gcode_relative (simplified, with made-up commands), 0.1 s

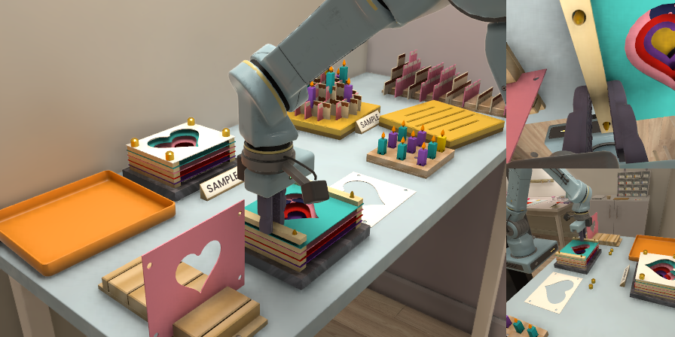R 523 -37 878, 0 0 -100, -1 -100 0, 14. Base. Camera 114 467 1264, 59 -69 -42, -76 -65 -2

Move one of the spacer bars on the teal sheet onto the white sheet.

G91 G1 X0.0 Y-5.5 Z10.6 A0.0 B0.0 C0.0 S9.3
